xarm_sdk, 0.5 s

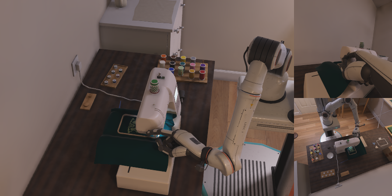R 497 394 857, 73 -2 -69, 48 -70 53, 0, tips 47 111 134, 43 158 171, 8 57 91, -14 54 83, -31 53 78. Base. Camera 372 1436 2060, 13 -75 -65, -99 -16 0
arm.set_servo_cartesian([496.8, 393.6, 857.5, 142.4, -29.9, 55.3])
arm.set_gripper_position(0)
arm.move_thumb(46.7, 110.7, 134.2)
arm.move_index(43.2, 157.6, 171.4)
arm.move_middle(7.6, 57.5, 90.7)
arm.move_ring(-14.3, 53.7, 83.2)
arm.move_little(-31.4, 53.3, 77.5)
base.move(0.0, 0.0, 0.0)

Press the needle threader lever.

arm.set_servo_cartesian([494.2, 396.5, 864.9, 143.5, -30.1, 54.4])
arm.move_thumb(46.9, 111.0, 133.8)
arm.move_index(37.0, 153.0, 174.0)
arm.move_middle(7.7, 57.1, 90.7)
arm.move_ring(-14.4, 53.9, 83.4)
arm.move_little(-31.0, 52.7, 77.5)
